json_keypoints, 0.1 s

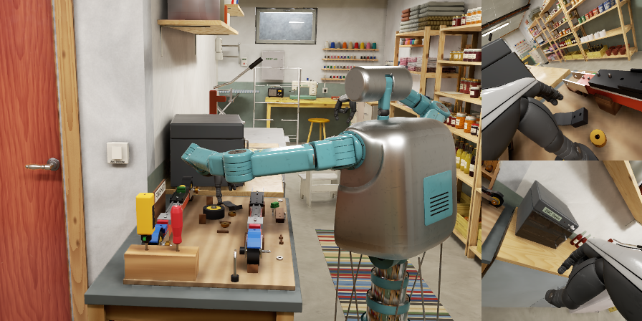R 459 -308 1218, 17 5 -98, 95 26 18, 21, tips 15 22 125, 15 72 126, 6 44 74. L 534 287 976, -13 -26 -96, -41 89 -19, 96, tips 15 9 124, 24 -103 125, 6 -103 125. Base. Camera -854 1476 1495, 72 -66 -21, -67 -74 1
{"right": {"points": [438.8, -313.2, 1335.7, 439.8, -313.0, 1213.9, 479.0, -302.4, 1221.2], "thumb": [15.4, 21.5, 124.6], "index": [15.4, 72.1, 125.6], "middle": [5.9, 43.5, 73.9]}, "left": {"points": [550.0, 318.5, 1090.5, 510.1, 338.6, 964.9, 557.6, 235.1, 986.9], "thumb": [15.1, 9.0, 123.7], "index": [23.7, -102.7, 125.2], "middle": [6.4, -102.5, 125.5]}, "base": [0.0, 0.0, 0.000]}

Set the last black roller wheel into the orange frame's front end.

{"right": {"points": [438.9, -313.1, 1335.6, 439.7, -313.0, 1213.8, 479.2, -302.4, 1221.2], "thumb": [15.6, 21.3, 124.6], "index": [15.3, 71.9, 125.6], "middle": [5.7, 43.8, 73.6]}, "left": {"points": [551.5, 341.5, 1085.6, 501.9, 348.3, 962.0, 564.7, 253.8, 986.1], "thumb": [15.2, 8.9, 124.1], "index": [23.6, -102.9, 125.8], "middle": [6.3, -102.8, 125.5]}, "base": [0.1, -0.1, 0.000]}
